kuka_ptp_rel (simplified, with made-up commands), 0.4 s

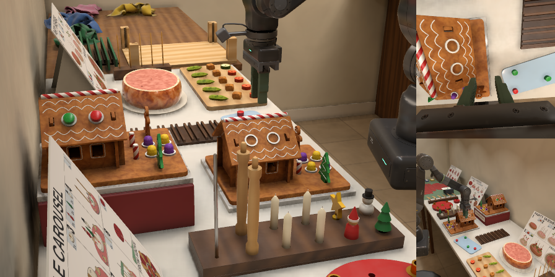R joints -18 26 96 0 57 2, 482 71 162, 0 1 -100, 28 -96 -1, 34. Torso joints 435. Base. Camera 562 1266 580, 3 -91 -40, -100 -3 0

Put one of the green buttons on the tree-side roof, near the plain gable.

PTP_REL {A1 12.32, A2 2.01, A3 3.59, A4 0.00, A5 -5.60, A6 -12.32}
